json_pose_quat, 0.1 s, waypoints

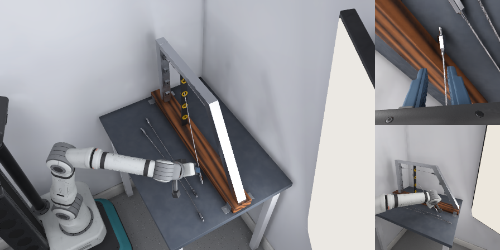R 578 -240 90, 66 16 -74, -69 54 -49, 25. Base. Camera 194 -910 1322, 30 56 -77, 88 -48 -1
{"arm": {"position": [0.578, -0.240, 0.090], "rotation": [0.348, -0.470, 0.805, -0.101], "gripper": 0.025}, "base": [0.000, 0.000, 0.000]}

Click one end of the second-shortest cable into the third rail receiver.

{"arm": {"position": [0.589, -0.252, 0.065], "rotation": [0.327, -0.517, 0.791, -0.004]}}
